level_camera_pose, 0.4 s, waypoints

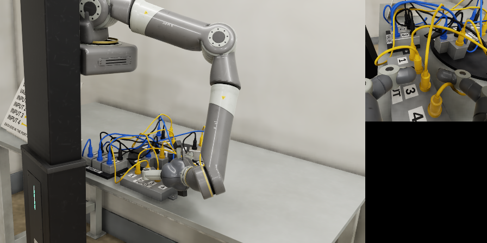R -47 566 1290, -53 26 80, 84 2 55, 29, tips 0 -27 158, 30 124 157, 0 25 160, -30 124 157. Base. Camera 636, 2 30 96, 100 -6 0
R488642573447526580584502555029t500500500i500500500m500500500r500500500 B500500500

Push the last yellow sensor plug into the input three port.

R496622571447526580584502555041t500494501m500506500
